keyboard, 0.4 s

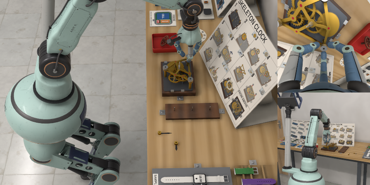R 148 1233 1286, 0 100 0, -5 0 100, 26, tips 0 -21 147, 18 10 147, -18 10 147. Base. Camera 1315, -3 75 66, 100 4 0

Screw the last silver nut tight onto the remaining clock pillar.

> q51 x7 thumb 0 4 0 index -5 -3 0 middle 5 -3 0
